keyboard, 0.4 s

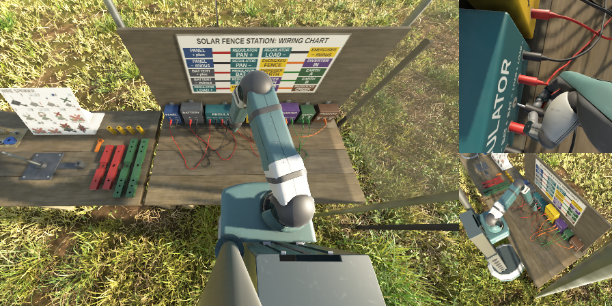R -24 833 619, -62 52 59, 59 80 -9, 1, tips 18 34 106, 19 56 108, 6 45 62. Base. Head 0 64. Camera 896, 0 90 44, 100 0 0

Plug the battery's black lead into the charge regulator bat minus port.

> w7 x1 thumb 0 -5 4 index -1 4 4 middle 0 1 -1
